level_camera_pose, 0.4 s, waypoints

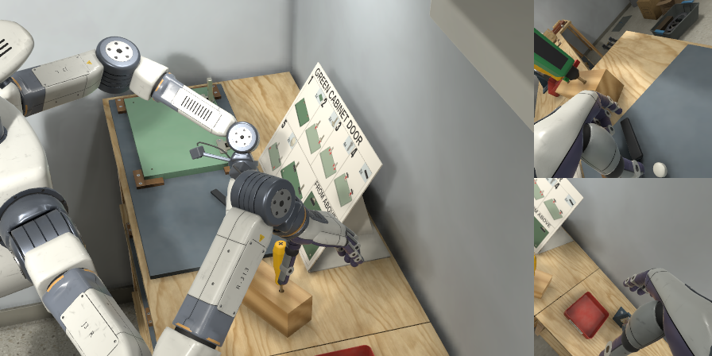R 73 982 1032, 0 100 0, 86 0 51, 96, tips 15 -12 123, 21 106 124, 4 106 125, -13 107 122, -28 104 102. L -73 1293 1448, -1 100 -1, 1 1 100, 55, tips 15 1 124, 15 -97 125, 6 -43 74, -10 -40 66, -21 -39 60. Base. Camera 1328, 0 61 79, 100 0 0
R518746508500600500586500551096t500500500i500500500m500500500r500500500l500500500 L482823612499600499501501600055t500500500i500500500m500500500r500500500l500500500 B500500500

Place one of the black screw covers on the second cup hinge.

L482826612500600499501501600041t500490500i500510500
